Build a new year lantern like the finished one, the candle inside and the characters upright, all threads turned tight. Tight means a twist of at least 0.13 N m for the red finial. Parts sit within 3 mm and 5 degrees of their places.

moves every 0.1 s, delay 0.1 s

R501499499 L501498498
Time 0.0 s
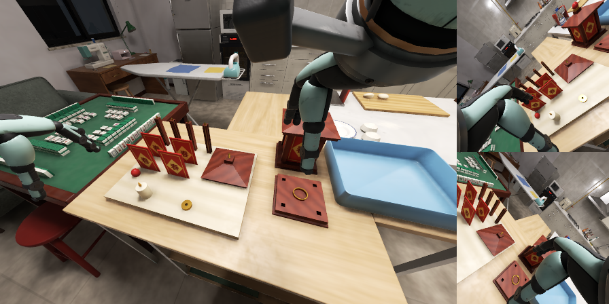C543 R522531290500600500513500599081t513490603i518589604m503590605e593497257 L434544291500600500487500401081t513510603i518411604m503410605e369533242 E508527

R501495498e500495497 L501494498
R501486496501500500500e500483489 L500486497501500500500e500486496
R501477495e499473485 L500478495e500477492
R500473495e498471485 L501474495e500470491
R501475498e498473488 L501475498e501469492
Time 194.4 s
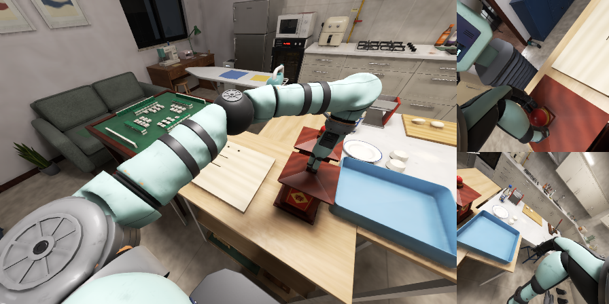C544 R612545253500600500584500555081t513490603i518589604m503590605e616523173 L564590332520593530553464577038t513486604i518435606m503436605e499540322 E533538

L502499499500444500500
L502498499499444499500
L502498499500445499500
L501499501500445500500
L501499502500444500500e488486505
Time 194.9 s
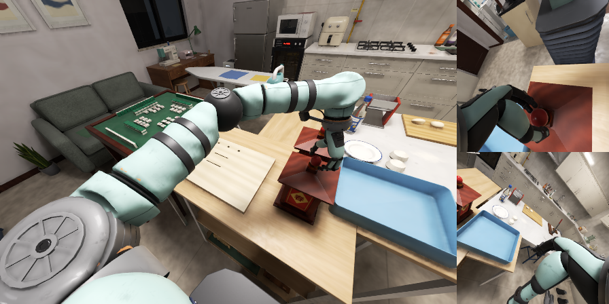C544 R612545253500600500584501555081t513490603i518589604m503590605e616523173 L565590331483593532457464583038t513486604i518435606m503436605e493540326 E533538

L501498502500444499500
L500498503500444499500
L499498503500444499500e496477497
L499498503500445499500
L498498503500445499500
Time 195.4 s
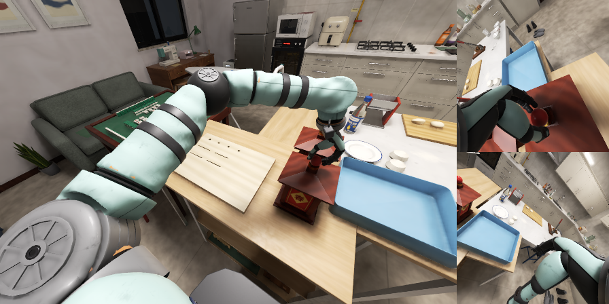C544 R612545253500600500584501555081t513490603i518589604m503590605e616523172 L565590332464593501407464501038t513486604i518435606m503436605e487529327 E533538

L497499503500444500500e510475485
L497498503500444500500
L497498502500444500500
L496498502500444500500
L495498501501443500500e516492483
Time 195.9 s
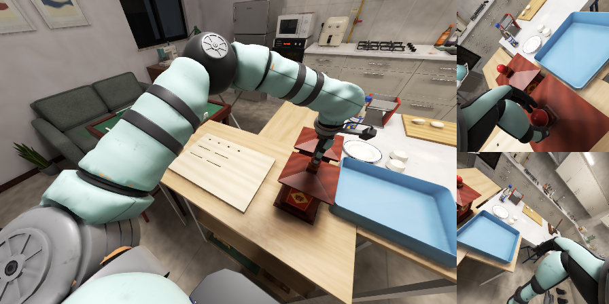C544 R612545253500600500584501555081t513490603i518589604m503590605e616523173 L565590333482593468454464419038t513486604i518435606m503436605e491515319 E533538

L495498500501443500500e511503492
L495499499500446500500e509509497
L495499500500456500500e511509497
L496499499501468500500
L498499499501482500500
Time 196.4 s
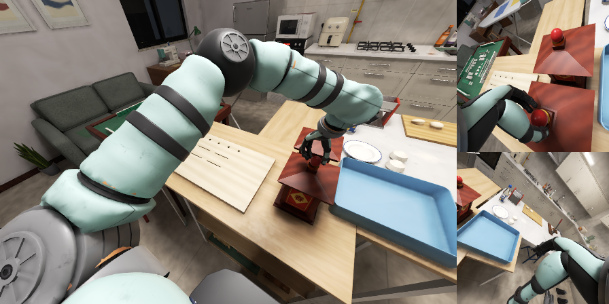C543 R612545253500600500584501555081t513490603i518589604m503590605e617523173 L564590333517593468544464418038t513486604i518435606m503436605e498515314 E533538

hold
L498498499
hold
Lt500497500i500503500m500502500
Lt500495500i500505500m500505500
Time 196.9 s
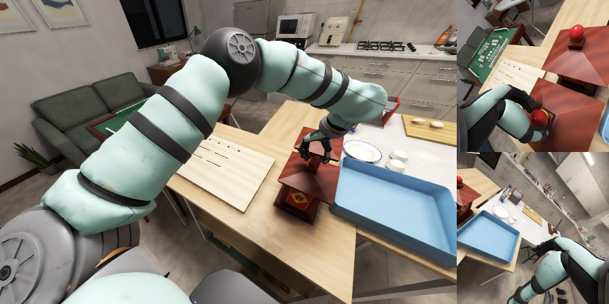C543 R612545253500600500584500555081t513490603i518589604m503590605e616523173 L564590333521594472557465426038t513486604i518435606m503436605e499515313 E533538

L499500499t500495500i500505500
L499500499500501500500t500495500i500506500m500505500
L499499500500502500500t500496500i500506500m500505500
L498498500500505500500t500501500i500506500m500505500
L498498500500509499500m500505500
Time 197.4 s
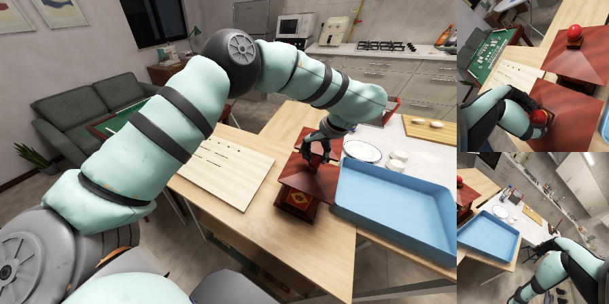C543 R612545253500600500584501555081t513490603i518589604m503590605e616523173 L564590333520594471555465424026t513481605i518443606m503442605e499515313 E533538

L499499500500519499500t500496499i499503499m501500500
L501499500500531500500t500490498i499503498m501500499
L502499500500543500500t500486497i499505498m500500499
L502499499500551500500m500502499
L502499499500555500500t499489498i500506499m500503499
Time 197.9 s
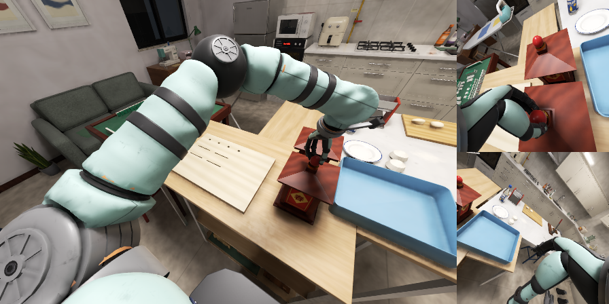C543 R612545253500600500584501555081t513490603i518589604m503590605e616523173 L565590333501593465505464407023t514480604i517445605m503443605e494517318 E533538

L501499499499556500500t499490498
L501499498499555500500
L501499497500555499500e490522513
L500499496500556499500
L499499496499556500500
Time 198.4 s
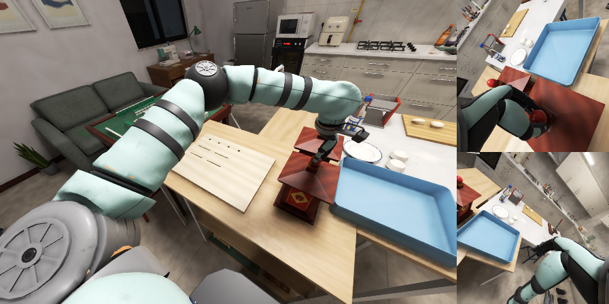C544 R612545253500600500583501555081t513490603i518589604m503590605e617523173 L566590332469593482421464451023t514479604i518445605m503443605e487527327 E533538

L498499497499556500500
L498499496500556500500
L497500496500555500500
L496500496500556500500
L496499497500556500500e516512492
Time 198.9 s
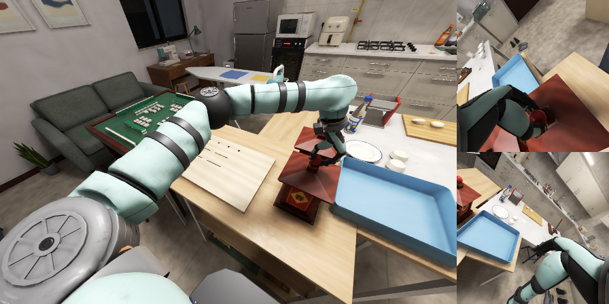C544 R612545253500600500584500555081t513490603i518589604m503590605e617523173 L565590332469593518419464546023t514479604i518445605m503443605e488541329 E533538

L496499498500556500500e517508490
L495500498500556500500
L495499499500556501500
L495499500501556501500
L495499500501556500500t498491498
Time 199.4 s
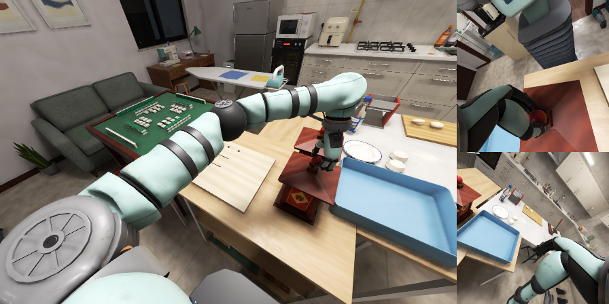C543 R612545253500600500584500555081t513490603i518589604m503590605e617523173 L564590332501594535502465594023t514479604i518445605m503443605e496546325 E533538

L495499501501555500500
L495499502501556501500
L496499502501556501500
L497499503501556500500e502496499
L498499503501556500500e498492502
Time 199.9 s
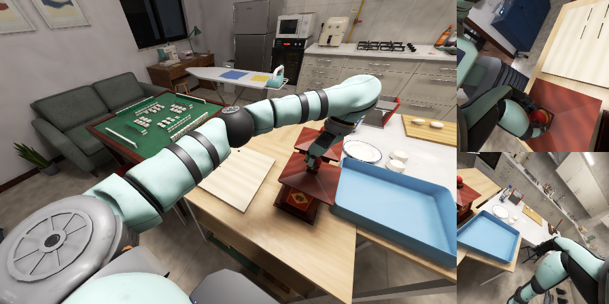C543 R612545253500600500584501555081t513490603i518589604m503590605e616523173 L564590332532593516583464544023t513480604i518445605m503443605e500549322 E533538

L499499503501556500500e496495503
L499499503500556500500
L500499502500554500500
L500499502501544500500
L500499501501532500500
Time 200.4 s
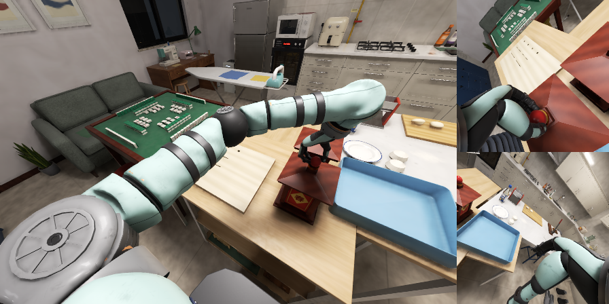C543 R612545253500600500584501555081t513490603i518589604m503590605e616523173 L564590333530593481579464451023t513480604i518445605m503443605e497550324 E533538

L499499500500518500500
hold
hold
Lt500492499i500504499
L498499499500498500500t500497500i500501500m500501500
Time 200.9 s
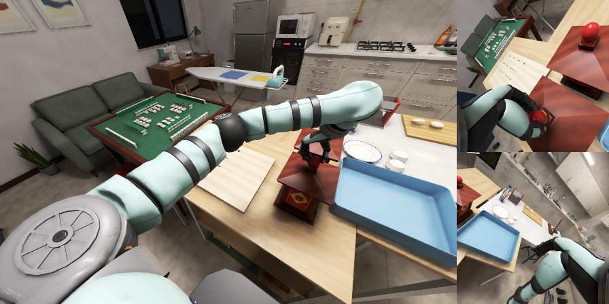C543 R612545253500600500584501555081t513490603i518589604m503590605e616523173 L564590333525593475566464434023t512480604i518445605m503443605e496554325 E533538

L498499499500490500500t500501500i500499500m500499500
L497499499500481500500t500501500i500498500m500498500
L497499498501466500500t500502500i500498500m500498500
L497498496501453500500t500502500i500497500m500497500
L497498496500448499500t500505500i500492500m500494500
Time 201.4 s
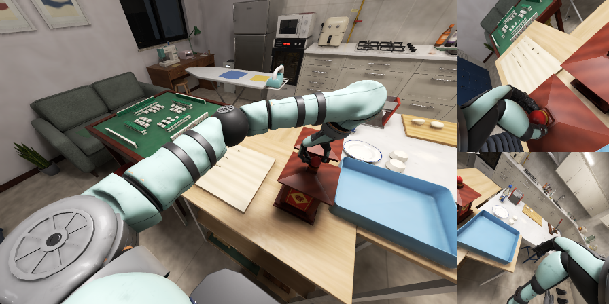C544 R612545253500600500584501555081t513490603i518589604m503590605e617523173 L564591333533594487587465466028t512483605i518443605m503441605e497549324 E533538

L497498496500447499500t501505500i499491500
L498498496500447500500t501503500i500494500
L499498496500447500500
L500498496500447500500t500499500
L500498497499447500500
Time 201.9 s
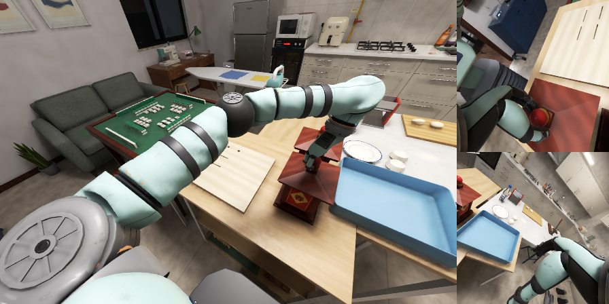C543 R612545253500600500584500555081t513490603i518589604m503590605e616523173 L564591332528593522574464557039t513487605i518435605m503436605e500541322 E533538

L501498497500447499500e496504504
L501499498500447500500
L501499498499447500500e492505507
L502498499500447499500
L502498500500447499500
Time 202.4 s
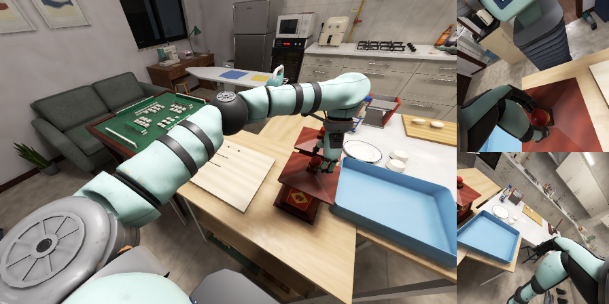C544 R612545253500600500583501555081t513490603i518589604m503590605e616523173 L564590331495593535489464593038t513486605i518435605m503436605e496541324 E533538

L501498501500448500500
L501499501500447500500e488487505
L501499502500447499500
L501498502500447499500
L500498503500447500500
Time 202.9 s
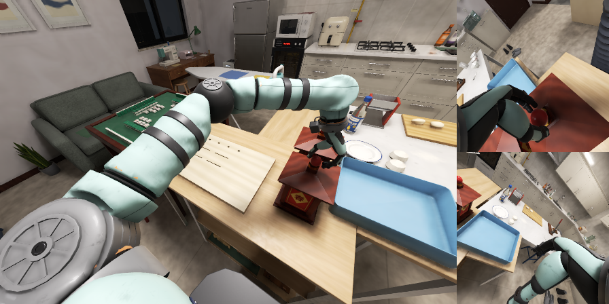C544 R612545253500600500584501555081t513490603i518589604m503590605e616523173 L565590332467593515415464539038t513486605i518435605m503436605e489535328 E533538

L499498503500447499500e498475495
L498499503500447499500
L498498503500447499500
L497498502500446500500
L496498502500446500500e514478482
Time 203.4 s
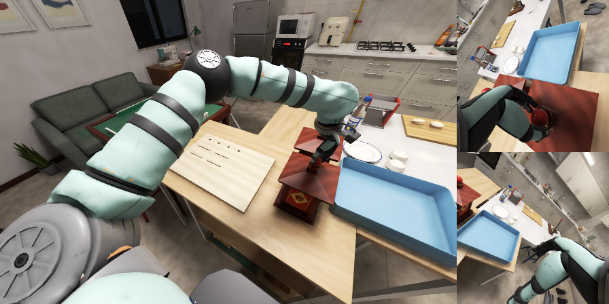C543 R612545253500600500584501555081t513490603i518589604m503590605e617523173 L566591333470593480423464448038t513486605i518435605m503436605e488523325 E533538

L497498502500447499500e515480480
L496498502500447499500
L495498501500446500500e515495486
L495498500500446500500e511505494
L495499500501449500500e513508495
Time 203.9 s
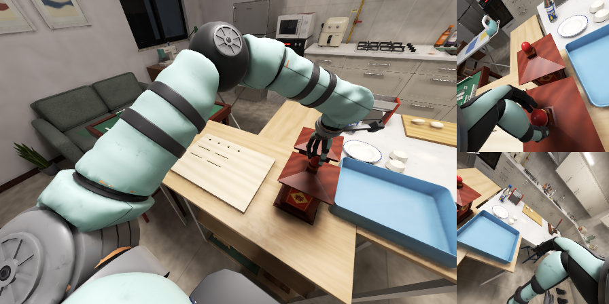C543 R612545253500600500584501555081t513490603i518589604m503590605e616523173 L565590333502593464505464407038t513486605i518435605m503436605e495513315 E533538

L496499500500457501500e513506492
L496498499500468500500e508505496
L497499498501483500500e505507501
L498498499500495500500
hold
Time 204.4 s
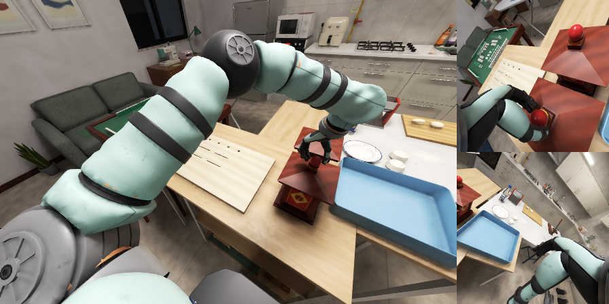C543 R612545253500600500584501555081t513490603i518589604m503590605e616523173 L564591333521594472557465426038t513486605i518435605m503436605e499516313 E533538

L498499500500500500500
hold
Lt500497500i500503500m500502500
L499498500t500495500i500505500m500504500
L499499500t500495500i500505500m500504500
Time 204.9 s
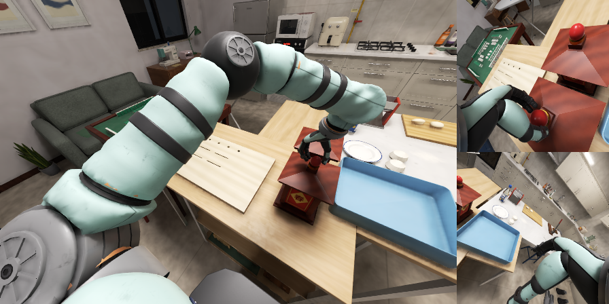C543 R612545253500600500584501555081t513490603i518589604m503590605e616523173 L564591333521593472557464426036t513485605i518436605m503436605e499516314 E533538

L499499500500501500500t500495500i500505500m500504500
L499499500500502500500t500500499i500506500m500504500
L499499500500505499500t500501500i500506500m500504501
L499499500500510499500t500501500i500506500m500504501
L499498500500519500500i500502500m500505500
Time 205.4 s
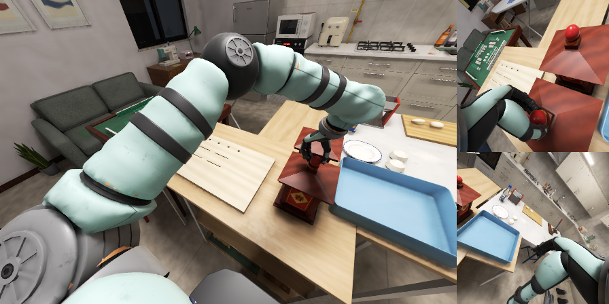C543 R612545253500600500584501555081t513490603i518589604m503590605e616523173 L565591334520593470552464423027t513483604i518444606m503442605e499516314 E533538

L500499500500530500500m500506500
L502499500500542500500m500504500
L503499499500552500500t500494499i499505499m500501499
L502499499500555500500t500489498i499507498m500502498
L501499498500555499500t500486497i499509498m500503498e485517517
